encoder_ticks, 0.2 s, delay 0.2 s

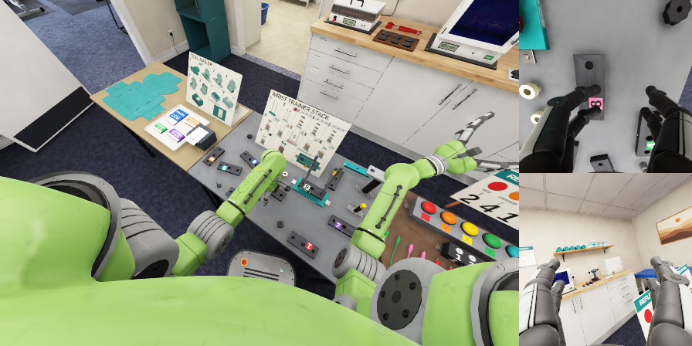R joints 25 -19 59 67 65 44 3, 531 -571 441, 40 -84 37, -84 -50 -21, 126, tips 18 -74 147, 18 74 147, -18 74 147, -18 -74 147. L joints -25 -21 69 44 37 -113 36, 443 28 49, 0 -1 -100, -90 43 -1, 65, tips 19 66 146, 18 -15 147, -18 -15 147, -18 65 146. Torso joints 737. Base. Camera 98 12 807, 49 10 -86, 19 -98 0
2333,1834,2717,2806,2783,2543,2079,126,18,-74,147,18,74,147,-18,74,147,-18,-74,147,1766,1810,2838,2553,2474,763,2459,65,19,66,146,18,-15,147,-18,-15,147,-18,65,146,737,0,0,2048

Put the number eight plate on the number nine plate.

2333,1834,2717,2806,2783,2544,2079,126,18,-74,147,18,74,147,-18,74,147,-18,-74,147,1766,1815,2825,2550,2463,779,2457,65,19,66,146,18,-15,146,-18,-14,146,-18,65,147,737,0,0,2048
